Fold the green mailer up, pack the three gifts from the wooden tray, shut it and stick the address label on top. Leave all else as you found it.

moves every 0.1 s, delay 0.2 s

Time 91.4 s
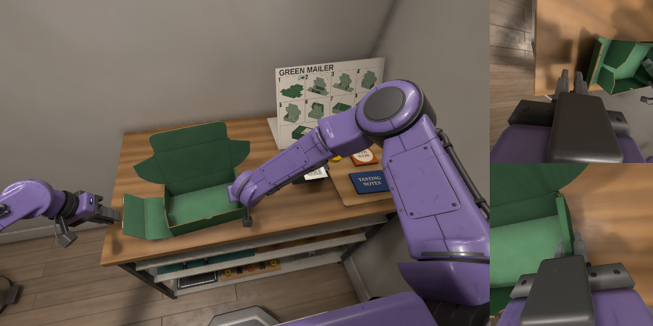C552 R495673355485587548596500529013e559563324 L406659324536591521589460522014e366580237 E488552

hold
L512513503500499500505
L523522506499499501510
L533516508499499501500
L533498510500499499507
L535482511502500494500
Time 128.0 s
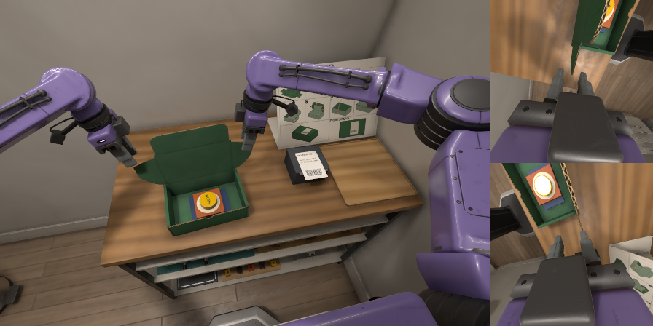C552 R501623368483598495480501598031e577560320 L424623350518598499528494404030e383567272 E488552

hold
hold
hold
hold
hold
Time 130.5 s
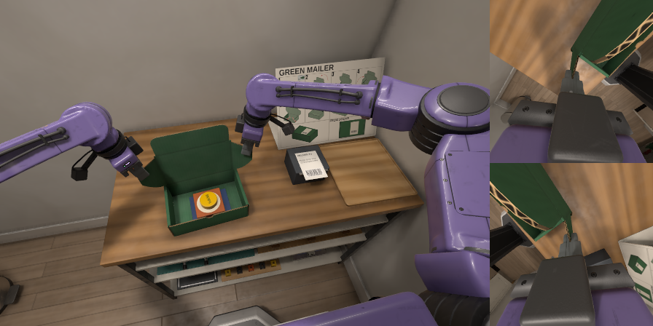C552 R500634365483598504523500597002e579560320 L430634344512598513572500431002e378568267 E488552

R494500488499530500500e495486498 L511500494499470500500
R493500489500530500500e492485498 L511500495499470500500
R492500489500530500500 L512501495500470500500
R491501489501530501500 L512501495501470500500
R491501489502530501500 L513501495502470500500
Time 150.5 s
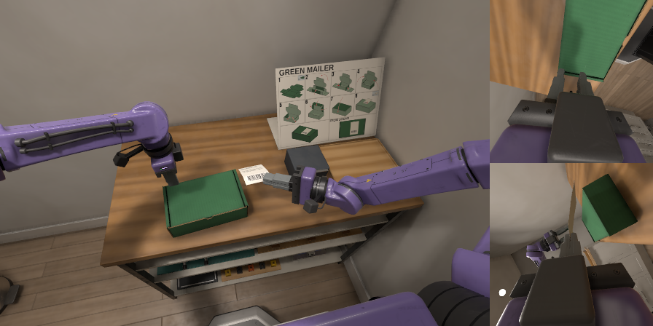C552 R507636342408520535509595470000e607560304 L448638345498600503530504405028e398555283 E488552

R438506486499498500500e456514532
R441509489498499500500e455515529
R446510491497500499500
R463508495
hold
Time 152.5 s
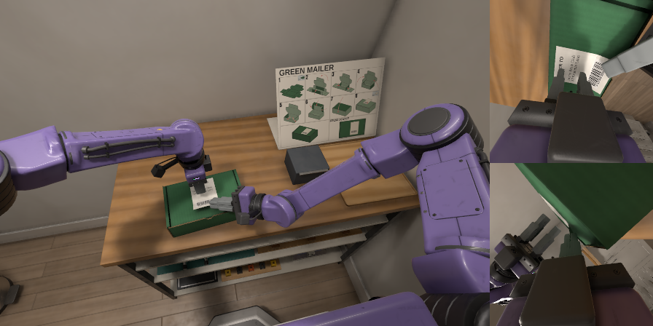C552 R475653334410535525517582445000e581571321 L466655347500600501529501404028e412565293 E488552

L500508500505500501500
R500498499500500500514 L499506500506500502500
hold
L499506500
L499507500501500500500
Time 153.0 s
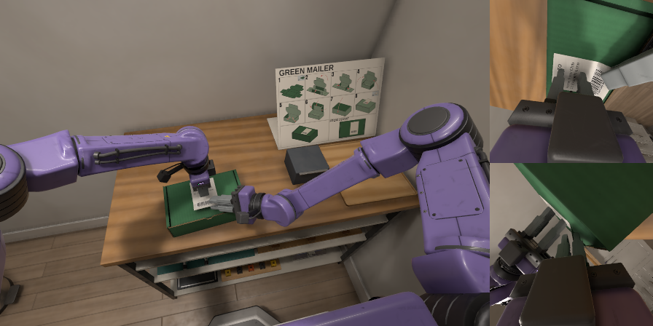C552 R475653335410535526517582445013e581571321 L467657348498600506529506405028e413564294 E488552

R506499498
R517494496
R531487493
R542481492
R549477490 L499502500500500500500
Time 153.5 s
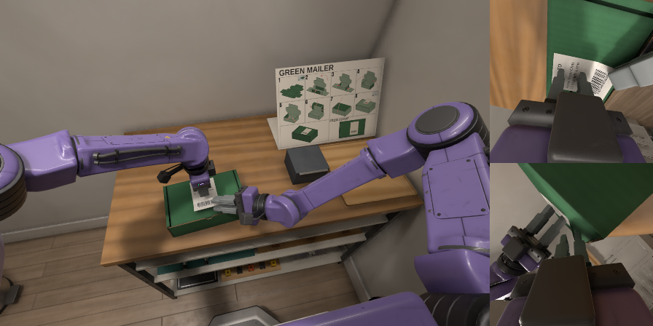C552 R481651332410536525517582445014e586569319 L467657348498600507529507405028e413564294 E488552

R555474490 L500494499498500499500
R546477491 L501490493497500499500e495495497
R527485494 L504489484e493493496
L507495476499500500500e493494496
L507502475498500499500e496496498
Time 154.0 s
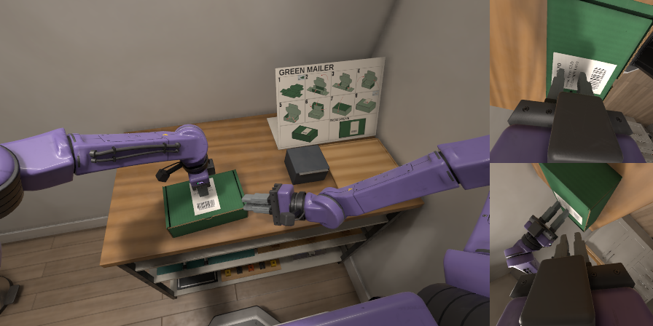C552 R501641328410535526517582445014e607560303 L467654345499600504529504405028e411563292 E488552

L505509482497500499500e499501500
L503513490
L501513496501500501500
R500500500 L500508499505500502500
L500505500506500502500
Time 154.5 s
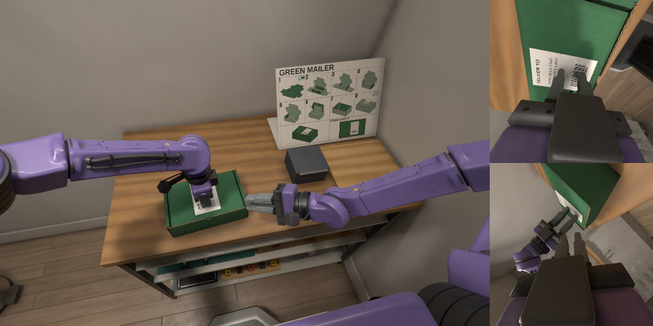C552 R501641328410536525517582445014e607560303 L470658338500600502529502404028e411563292 E488552

hold
hold
hold
hold
R503495509500500501523 L499493499499500499500
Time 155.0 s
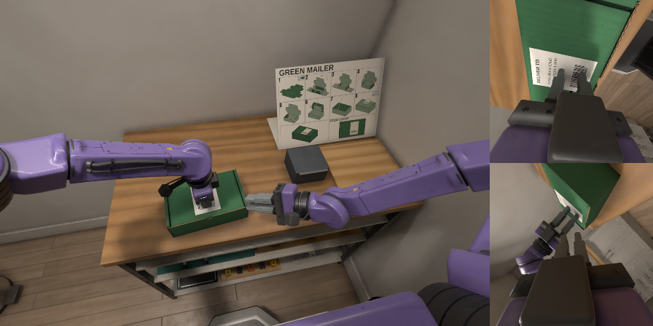C552 R501641328410536525517582445014e607560304 L470658338498600507529507405028e411561292 E488552

R505491517500500500540 L496481498497500499508
R507487524500500500540 L485471492e480485487
R506486522500500500540 L473468484498500499508
R504490515500500500540 L462471478
R501495507501500500540 L457473476499500500508
R500499501501500500526 L455475475e460485464
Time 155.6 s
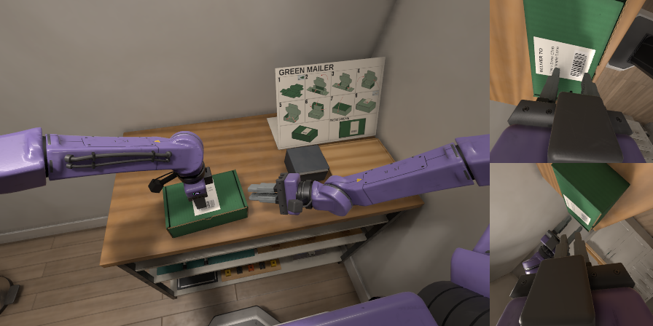C552 R503637335410535525516582445019e607556302 L463648334499600504530504405044e401555285 E488552

R501500500500500500500 L456475475499500501508e460489461
R501500500 L456476475
L458477476
L470485483
L485493491
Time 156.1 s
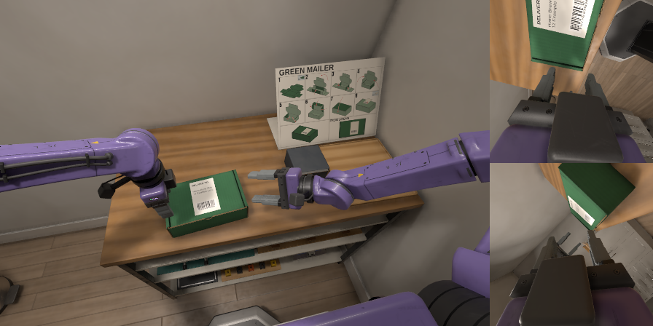C552 R504636336410535525517582445060e607555302 L444637323499600504530504405060e384550268 E488552

hold
hold
L501500501500500500500
hold
hold
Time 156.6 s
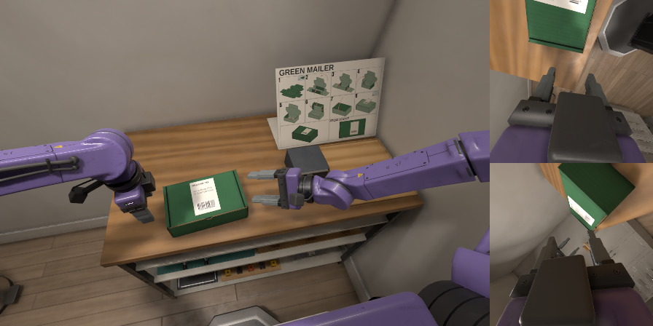C552 R504636336410535525517582445060e607555302 L438634320499600503529503405060e382549264 E488552

hold
L500500500
hold
hold
hold
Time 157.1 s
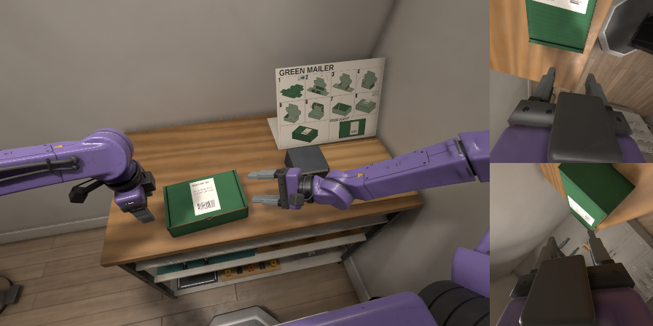C552 R504636336410535525517582445060e607556302 L438634320499600504530504405060e382549264 E488552

hold
hold
hold
hold
hold
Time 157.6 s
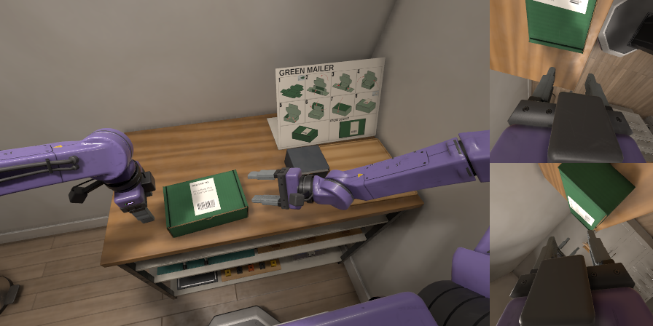C552 R504636336410535525517582445060e607556302 L438634320499600504530504405060e382549264 E488552

hold
hold
hold
hold
hold
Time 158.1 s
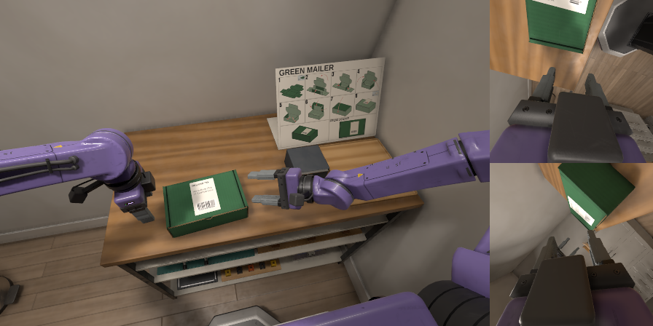C552 R504636336410535525517582445060e607556302 L438634320499600504530504405060e382549264 E488552

done
